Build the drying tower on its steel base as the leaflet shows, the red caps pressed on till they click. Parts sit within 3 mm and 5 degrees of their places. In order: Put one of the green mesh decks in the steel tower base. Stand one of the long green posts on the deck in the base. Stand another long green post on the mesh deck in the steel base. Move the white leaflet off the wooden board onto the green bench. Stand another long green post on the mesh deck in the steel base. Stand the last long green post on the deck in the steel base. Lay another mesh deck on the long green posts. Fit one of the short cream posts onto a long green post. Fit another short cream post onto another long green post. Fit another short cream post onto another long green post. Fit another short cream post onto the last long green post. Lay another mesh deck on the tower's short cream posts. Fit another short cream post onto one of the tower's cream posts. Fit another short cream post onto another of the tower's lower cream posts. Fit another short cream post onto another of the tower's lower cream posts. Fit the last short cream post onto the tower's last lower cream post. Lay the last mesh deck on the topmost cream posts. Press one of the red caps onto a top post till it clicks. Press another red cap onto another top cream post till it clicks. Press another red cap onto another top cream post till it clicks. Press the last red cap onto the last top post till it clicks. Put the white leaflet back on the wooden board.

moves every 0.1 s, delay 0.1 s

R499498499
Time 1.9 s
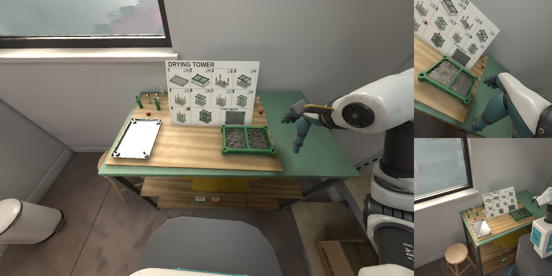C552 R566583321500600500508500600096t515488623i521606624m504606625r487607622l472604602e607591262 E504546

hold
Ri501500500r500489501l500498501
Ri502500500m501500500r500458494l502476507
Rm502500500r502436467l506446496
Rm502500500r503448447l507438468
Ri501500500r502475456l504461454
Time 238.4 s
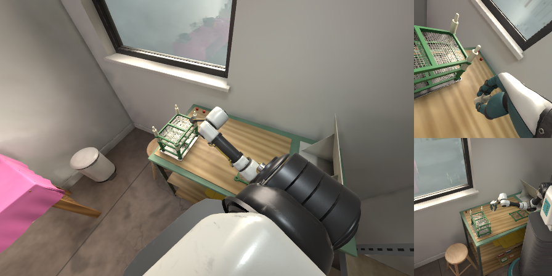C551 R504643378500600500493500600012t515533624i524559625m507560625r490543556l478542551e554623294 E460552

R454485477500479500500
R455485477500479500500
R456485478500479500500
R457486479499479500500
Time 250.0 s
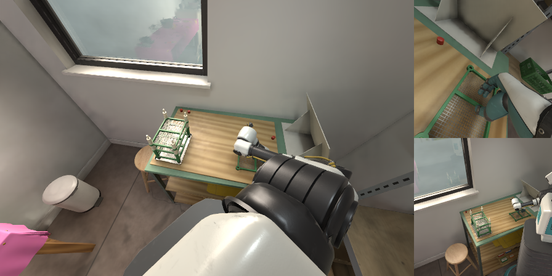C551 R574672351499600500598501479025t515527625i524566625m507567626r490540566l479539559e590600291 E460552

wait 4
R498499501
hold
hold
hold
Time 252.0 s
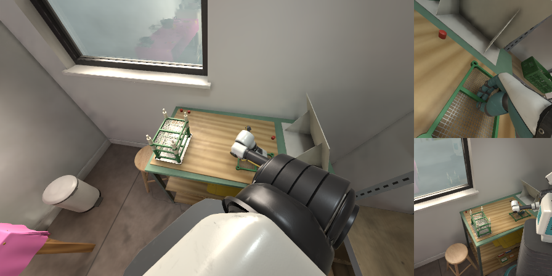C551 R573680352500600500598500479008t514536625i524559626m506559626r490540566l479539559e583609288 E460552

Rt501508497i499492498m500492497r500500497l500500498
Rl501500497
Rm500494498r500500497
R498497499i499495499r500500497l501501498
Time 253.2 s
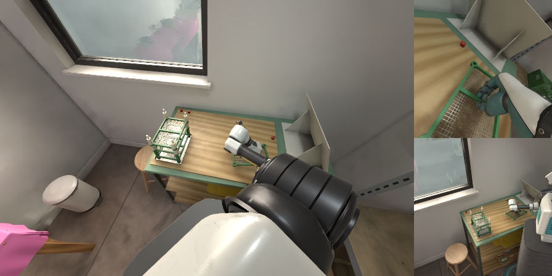C551 R563671360500600500600500500006t514536625i524557626m507557626r490540559l479540553e578613290 E460552

R460475524500480500500r499501499
R458473523500480500500
R458471522501481500500
R457469520501481500500
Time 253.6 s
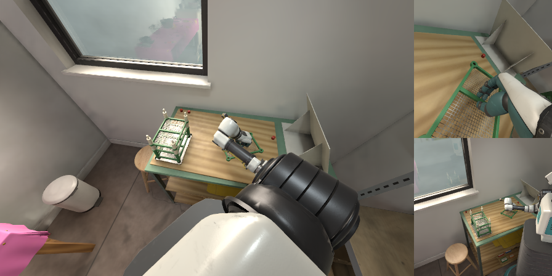C551 R548661369500600499596500528006t514536625i524557626m507557626r490541558l478541552e565619293 E460552

R456467518500481500500
R455466515500481500500
R455465513500482500500
R455465509501483500500
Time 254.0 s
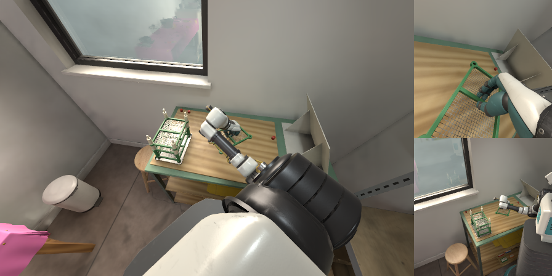C551 R530649377500600500585500552006t514536625i524557626m507557626r490542557l478541552e549623298 E460552

R455464507501483500500
R454465504500484500500
R454465503500485500500
R452467501500485500500
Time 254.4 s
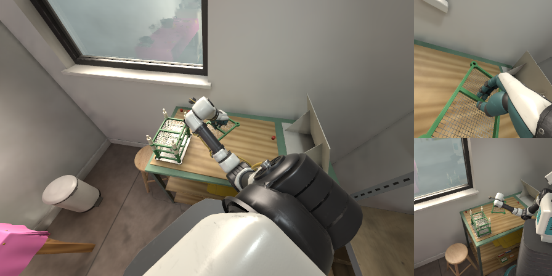C551 R513635381501600500570500571006t514536625i524557626m507557626r490542557l478541552e531623302 E460552

R451468499500485500500
R450470497500486500500
R450472497500486501500
R448475496500487501500
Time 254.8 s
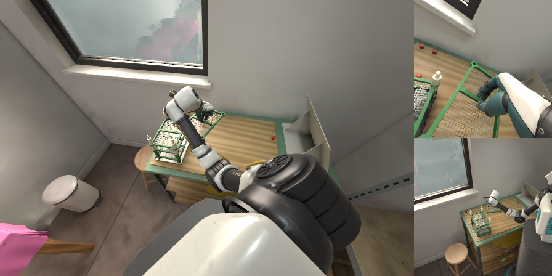C551 R493623381501600500555500584006t514536625i524557626m507557626r490542557l478541552e511620303 E460552

R447478495500487500500
R445483495501488500500
R445489496501488500500
R446499497500488501500
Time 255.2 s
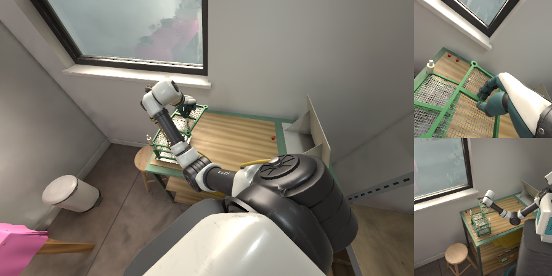C551 R472614381501600500538500592006t514536625i524557626m507557626r490542557l478541552e493613301 E460552

R449509497500488501500
R461518498500491501500
R476523498
R491518499
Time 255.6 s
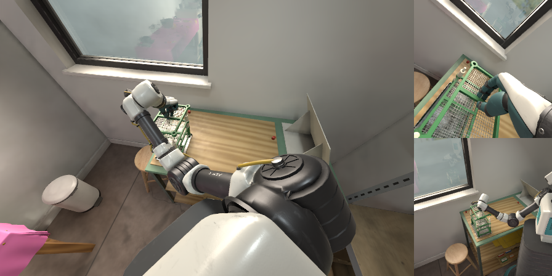C551 R452617380501600500523500597006t514536625i524557626m507557626r490542557l478541552e483608297 E460552

R498509499
hold
hold
hold
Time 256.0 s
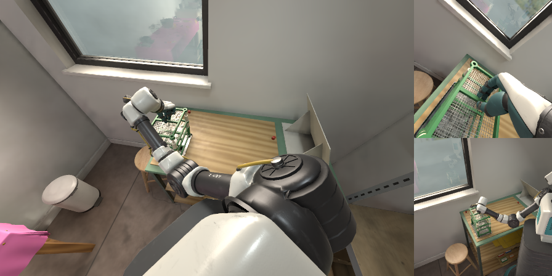C551 R449623380500600500523500597006t514536625i524557626m507557626r490542557l478541552e483609296 E460552

R500498498
Rt500509497r500501500
R501498497
hold
R501498497
hold
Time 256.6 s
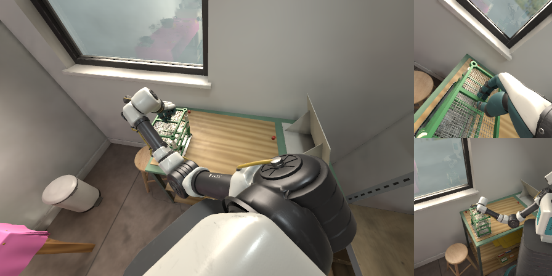C551 R450623380500600500523500597006t514536625i524557626m507557626r490542558l478541552e483609295 E460552

hold
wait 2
R500498498501501501500
hold
R499499498502502501500
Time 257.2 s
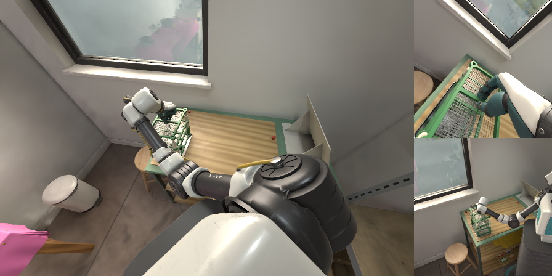C551 R450623380499600501524500597006t514536625i524557626m507557626r490542558l478541552e483609295 E460552

R499500498
R499503498501501501500
R500504498
R500504498
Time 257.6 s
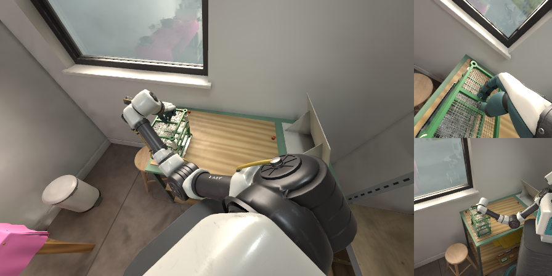C551 R450624380498600502525498597006t514536625i524557626m507557626r490542558l478541552e484610294 E460552

R500504498
R500504499
R500504499
R500503499
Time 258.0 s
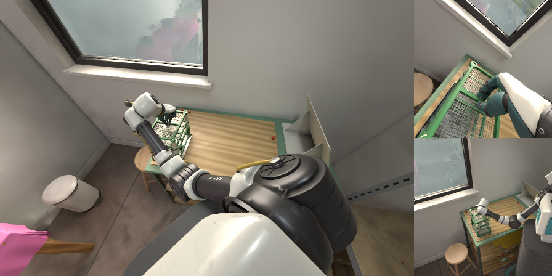C551 R450626380498600502525498597006t514536625i524557626m507557626r490542558l478541552e484611293 E460552

R500504498
R500504498
R500504498
R500503499
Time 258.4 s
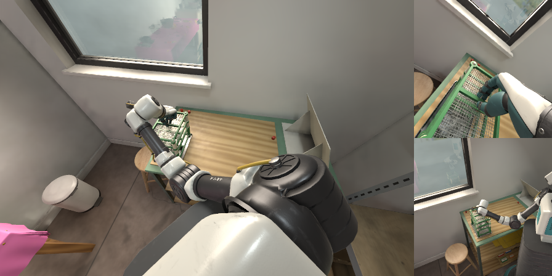C551 R450629380498600502525498597006t514536625i524557626m507557626r490542558l478541552e485612293 E460552

R500503499
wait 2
R500498498t501507498i500497499m499497499
Rt500503500i500499500m500499500
Rt500499500i500501500m500501500
R500496498
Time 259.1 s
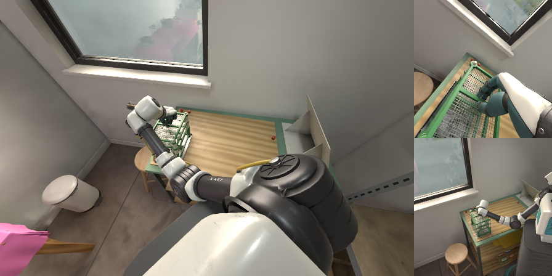C551 R450630380498600502525498597007t514536625i524557626m507558626r490542558l478541552e485612293 E460552

R500490498t500497500i500503500m500503500
R503483500t500496500i500505500m500505500
R514483503500503500500t501487500i500514500m500513500r500498503l500499503
R527487506500506500500i500512499m500511499r500498504
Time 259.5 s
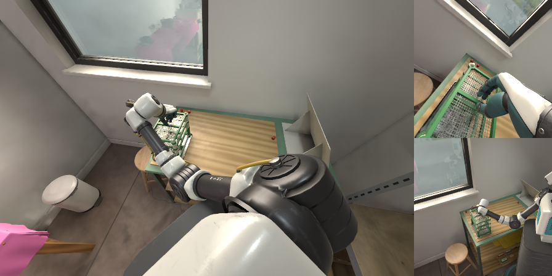C551 R451626380498600502525498597015t514532625i524561626m507562626r490542558l478541552e485611293 E460552

R541492509500509500500t501492499i500508499r500497504
R550494511500510500500r500500505l501498503
R555497512499511499500r500500504l501498503
R557498513499510499500l501499503
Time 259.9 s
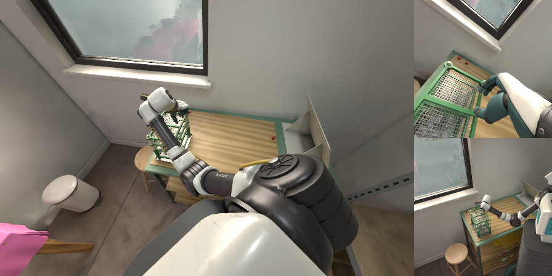C551 R468624384498600502537499593034t515523624i524571625m507572625r490540563l478539556e492614298 E460552

R557501512500510499500r500500502
R556503511500509500500
R555505509500509500500l500501501
R555506509500509499500
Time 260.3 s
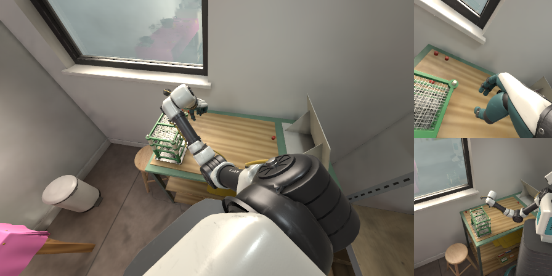C551 R490625389498600502549499587034t515522624i524571625m507572625r490540566l479538558e509618305 E460552

R556508509500509499500
R555510509500508499500
R555512507500508500500
R555513506500508500500
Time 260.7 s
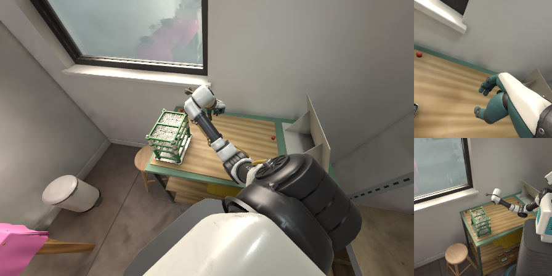C551 R513630393500600501559499581034t515522624i524571625m507572625r490540566l479539559e531619310 E460552

R554515505500508500500
R553516505500507499500
R553517503500507499500
R553518503500507500500
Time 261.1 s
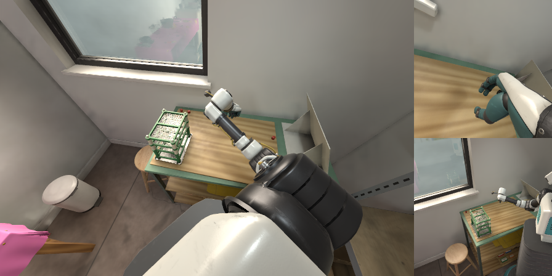C551 R535637396500600501567499574034t515522624i524571625m507572625r490540566l479539559e555614310 E460552

R553520502500507500500
R553521501499506500500
R552521500499506500500
R551521500500506500500
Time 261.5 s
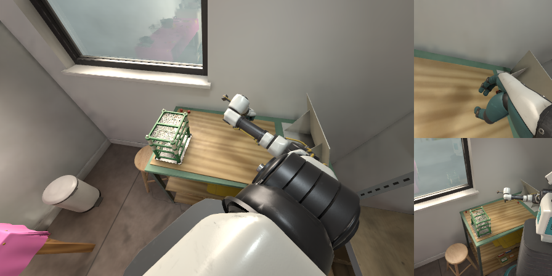C551 R556646396500600500574500567034t515522624i524571625m507572625r490540566l479539559e577602309 E460552

R551522500500506499500
R551522499500506499500
R552523498500506500500
R551522498500505500500
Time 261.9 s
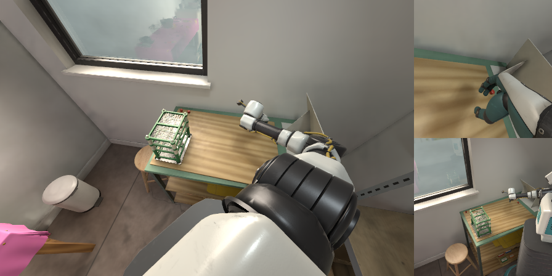C551 R577655396500600500579500561034t515522624i524571625m507572625r490540566l479539559e588591307 E460552

R552522498500505500500
R551522497501505499500
R550522497501505499500
R547521497500504499500
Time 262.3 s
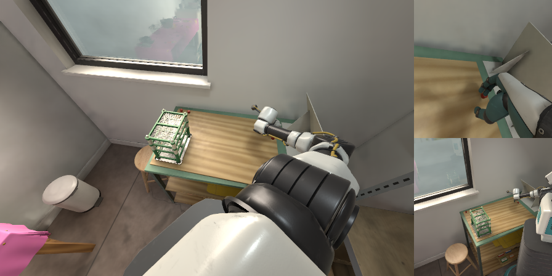C551 R598665396500600500584500555034t515522624i524571625m507572625r490540566l479539559e591588306 E460552

R537518498500503500500
R525515497500502500500
R511508498
R503502498
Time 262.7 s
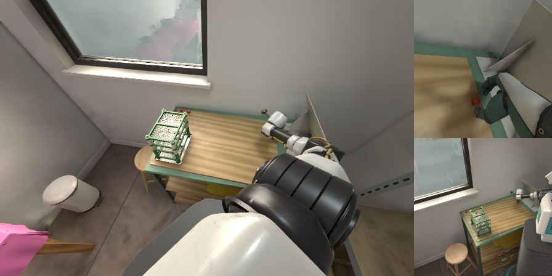C551 R612673395499600499586501552034t515522624i524571625m507572625r490540566l479539559e588593305 E460552

hold
hold
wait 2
R498497500
R497497500
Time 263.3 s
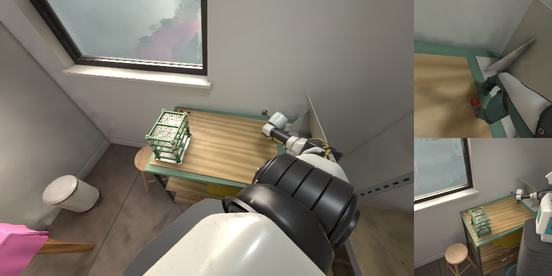C551 R613673395500600500586500552034t515522624i524571625m507572625r490540566l479539559e587594305 E460552

hold
hold
hold
R499507499t500503500i500497500m500497500
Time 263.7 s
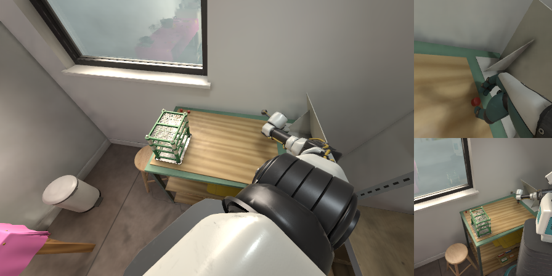C551 R612673395500600500586500552034t515522624i524571625m507572625r490540566l479539559e587594305 E460552

R499515498t501506499i499498500m499497499r500500499
R498515498t500503500i500497500m500496500r500501500
R499507499t500503500i500496500m500496500
R499502499
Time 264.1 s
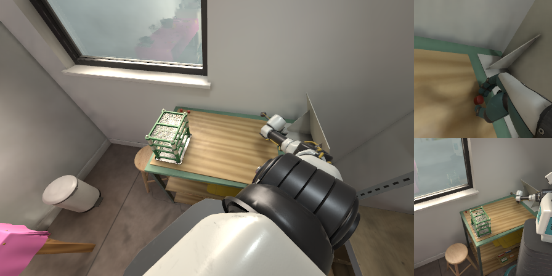C551 R612678395500600500586501552028t516527624i523569625m506569625r490540566l479539559e582599306 E460552

Rt500502500i500496500m500496500
Rt500503500i500496500m500496500
Ri500496500m500496500r500499500
Rt500503500i500496500m500496500
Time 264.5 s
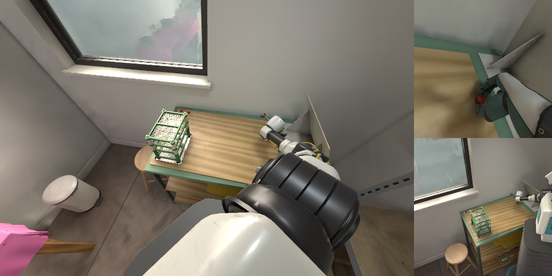C551 R612679395500600500586500552021t515528624i524564625m507564625r490541566l479539559e581600306 E460552

Rt500503500i500496500m500496500
Rt500498500i500496500m499500500
Rt500505499i499498499m500498499
Rt501519494i498493497m499492496r500501498l500500498
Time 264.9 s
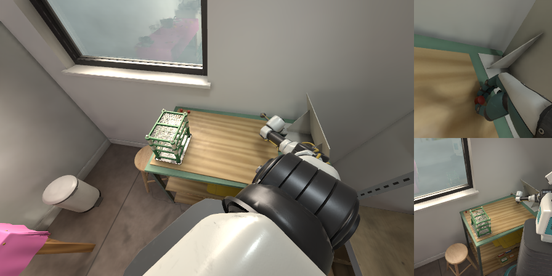C551 R612679395500600500586500552017t515528624i524560625m506561625r490540566l479539559e581600306 E460552

R497494499t502525491i498491496m500489495r500500497l501500497
R494488499t502519494i499492497m499491496
R485485499500497499500t502520493i498489496m500490495r500500497l501501497
R473487498500491500500t502519493r500500497
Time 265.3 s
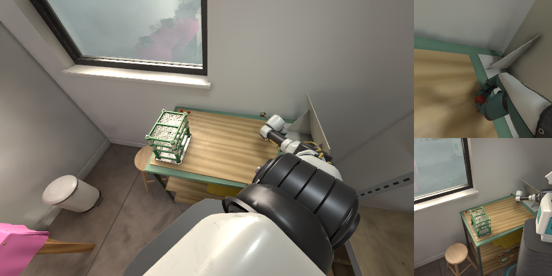C551 R611677395500600500585500552013t515533623i524560625m506560625r490540563l479539556e583599306 E460552

R460489497500486500500t502520493m500489496l500500498
R450488497500482500500t503522492i498488496m499488495r500500497l500500498
R444488498500481500500t503525490i498486495m499487494l500500498
R442486498500480500500t503528488i498485495m499485493r500501497l500501498
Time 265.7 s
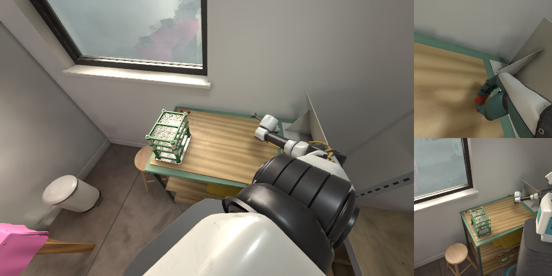C551 R594673395501600500573499568013t515532624i523560625m506560625r490540560l479540554e589595302 E460552

R442485498500481500500t504530487i498485494l500501498
R442484498499481501500i497485494r500501498
R443483497499481501500l500501499
R443480497500480501500
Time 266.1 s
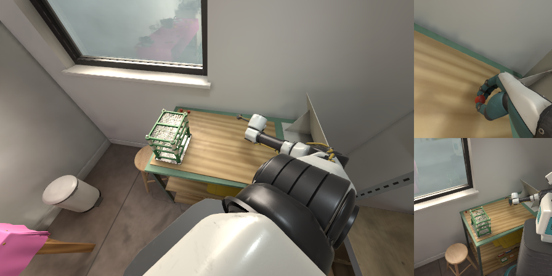C551 R571667394501600500552500585012t515533623i524560625m506560625r490541557l478541551e590595301 E460552

R445478495500480500500t502522492i498488496m500488495r500501499l500501499
R445475494500480500500t502520492i498489496m500490495
R447474493499480500500t502522492m500489495r499501499
R448472492499480501500r499501499
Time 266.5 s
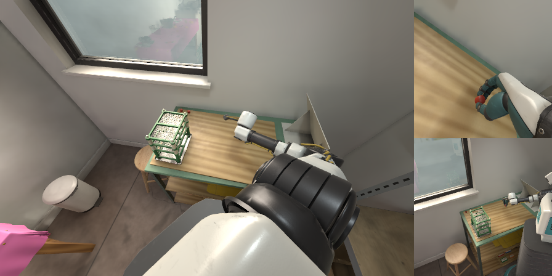C551 R550659392501600500527499596012t515533623i524560625m506560625r490542556l478542551e588597301 E460552

R449471490500480500500
R450469488500480500500r500501500
R452469486500480500500
R453469483499480501500
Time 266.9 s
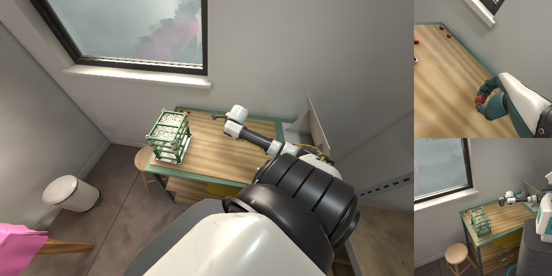C551 R530647388501600500499500600012t515532624i524560625m507560625r490543556l478542550e584600302 E460552

R454471481499480501500t503524491i498488496m499488494
R453471480500479500500
R453473478500479500500t503525490i497487495m499487493
R453474476500480500500i497487495
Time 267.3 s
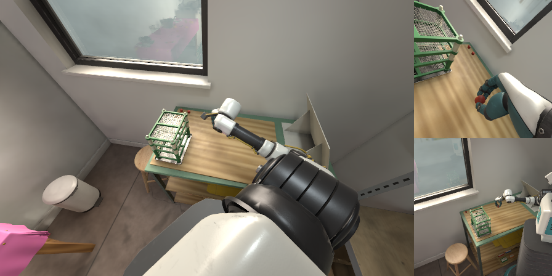C551 R511636381501600500471500596012t516533624i524560625m506560625r490543556l478542550e577606304 E460552

R453476474499480500500
R452478473499480500500
R451481472500479500500
R451483471500479500500
